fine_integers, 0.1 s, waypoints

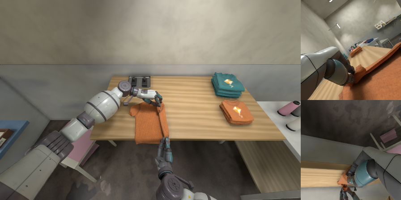R 459 -89 24, 98 -19 10, 17 38 -91, 0, tips 18 46 154, 29 62 155, 7 61 155. L 706 -52 51, 0 -55 -84, 4 84 -55, 0, tips 21 -50 154, 33 -66 156, 5 -64 155. Base. Head 0 48. Camera 189 0 672, 67 0 -74, 0 -100 0
45926,-8898,2366,-7181,13923,-10805,0,1810,4624,15384,2886,6192,15458,676,6118,15487,70644,-5171,5066,569,30034,-8920,0,2064,-5007,15401,3304,-6583,15596,511,-6355,15484,0,0,0,2,8369

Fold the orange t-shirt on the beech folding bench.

45897,-8822,1887,-8206,13318,-11918,0,2533,7829,14057,2806,4111,14568,705,5066,14931,70558,-5046,4269,566,29948,-9141,86,2483,-8193,14033,2843,-4345,14620,633,-5438,15039,45,-35,1,-53,8362
